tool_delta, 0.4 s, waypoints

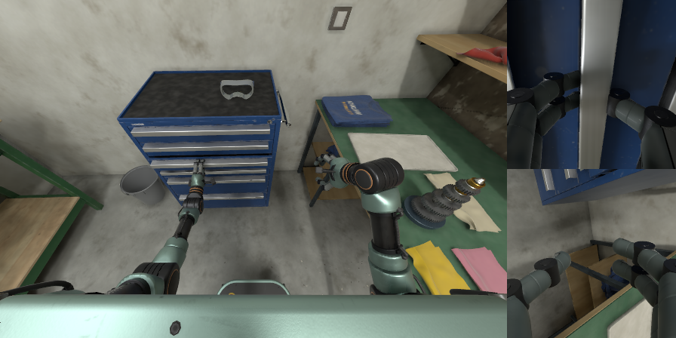R 238 483 369, -16 76 63, 7 -63 78, 40, tips 0 -29 145, 12 28 147, -12 28 147. L -260 654 552, -3 -2 100, 0 100 2, 7, tips 0 10 144, 12 -14 146, -12 -14 146. Base. Head 0 52. Camera 1385, 0 79 62, 100 0 0

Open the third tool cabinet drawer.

R500500500500500500501t500500500i500500500m500500500 L501497345497500500493t500476486i500523490m500524488 B500500500
